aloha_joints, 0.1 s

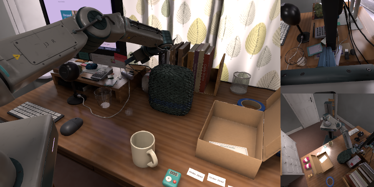R joints -51 79 -38 42 94 94 62, 482 577 197, -59 61 -53, 72 69 0, 0. Torso joints 591. Camera 308 -265 524, 22 83 -52, 96 -29 -4
[-0.886, 1.381, -0.666, 0.725, 1.641, 1.632, 1.074, 0.00, 0.591]

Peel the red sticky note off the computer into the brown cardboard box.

[-0.886, 1.381, -0.666, 0.725, 1.641, 1.632, 1.074, 0.00, 0.591]
